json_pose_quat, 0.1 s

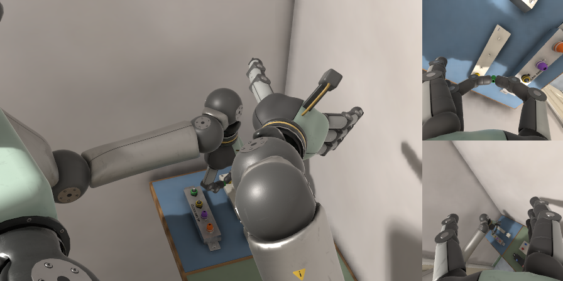R 504 -109 1345, 73 62 -29, 50 -77 -40, 126, tips 0 -75 145, 23 74 147, 0 74 147, -23 74 147. L 612 218 827, 4 1 -100, -98 -20 -4, 4, tips 0 13 128, 23 -85 142, 0 -9 130, -23 -88 141. Base. Camera 16 -624 1902, 41 62 -67, 84 -55 1
{"right": {"position": [0.504, -0.109, 1.345], "rotation": [0.320, -0.796, -0.110, -0.502], "gripper": 0.126, "thumb": [0.000, -0.075, 0.145], "index": [0.023, 0.074, 0.147], "middle": [0.000, 0.074, 0.147], "ring": [-0.023, 0.074, 0.147]}, "left": {"position": [0.612, 0.218, 0.827], "rotation": [0.016, -0.775, 0.631, -0.013], "gripper": 0.004, "thumb": [0.000, 0.013, 0.128], "index": [0.023, -0.085, 0.142], "middle": [0.000, -0.009, 0.130], "ring": [-0.023, -0.088, 0.141]}, "base": [0.000, 0.000, 0.000]}

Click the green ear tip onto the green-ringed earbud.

{"right": {"position": [0.503, -0.109, 1.345], "rotation": [0.318, -0.797, -0.110, -0.502]}, "left": {"position": [0.577, 0.237, 0.829], "rotation": [0.021, -0.797, 0.604, -0.020], "gripper": 0.000, "thumb": [0.000, 0.007, 0.125], "index": [0.023, -0.079, 0.145], "middle": [0.000, 0.000, 0.126], "ring": [-0.023, -0.086, 0.142]}}
